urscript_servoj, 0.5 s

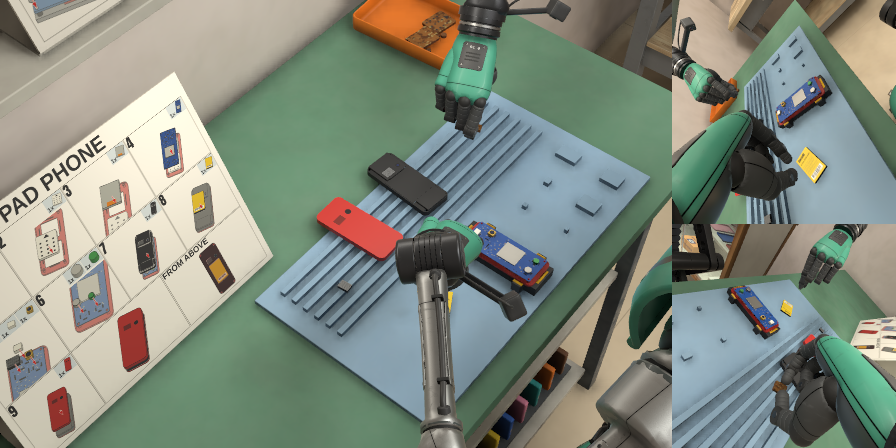R joints 88 34 -99 66 134 -74 -90, 510 -106 79, -5 7 -100, -38 92 8, 1, tips 17 34 107, 19 56 108, 6 44 66, -10 42 59, -21 41 53. L joints 27 68 -36 130 80 -58 -38, 374 151 89, 19 2 -98, -16 99 -1, 0, tips 15 -36 125, 16 -58 125, 6 -44 75, -10 -40 66, -22 -39 59. Torso joints 300. Base. Camera -29 835 1180, 41 -48 -78, -77 -64 -1
servoj([1.5392, 0.5849, -1.7303, 1.1536, 2.3310, -1.2897, -1.5759]) # right
rq_move(251) # right
set_thumb([0.017, 0.034, 0.107]) # right
set_index([0.019, 0.056, 0.108]) # right
set_middle([0.006, 0.044, 0.066]) # right
set_ring([-0.010, 0.042, 0.059]) # right
set_little([-0.021, 0.041, 0.053]) # right
servoj([0.4760, 1.1848, -0.6209, 2.2662, 1.3981, -1.0106, -0.6625]) # left
rq_move(255) # left
set_thumb([0.015, -0.036, 0.125]) # left
set_index([0.016, -0.058, 0.125]) # left
set_middle([0.006, -0.044, 0.075]) # left
set_ring([-0.010, -0.040, 0.066]) # left
set_little([-0.022, -0.039, 0.059]) # left
set_torso([0.300])
set_base([0.000, 0.000, 0.0000])

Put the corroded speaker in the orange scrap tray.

servoj([1.5317, 0.7725, -1.7411, 1.1978, 2.3492, -0.9601, -1.2647]) # right
rq_move(254) # right
set_thumb([0.018, 0.036, 0.105]) # right
set_index([0.019, 0.053, 0.107]) # right
set_little([-0.021, 0.041, 0.054]) # right
servoj([0.5171, 1.1707, -0.5855, 2.0953, 1.4999, -1.0787, -0.5047]) # left
rq_move(254) # left
set_middle([0.006, -0.044, 0.074]) # left
set_ring([-0.010, -0.041, 0.065]) # left
set_little([-0.021, -0.039, 0.059]) # left
set_base([0.000, 0.000, -0.0004])
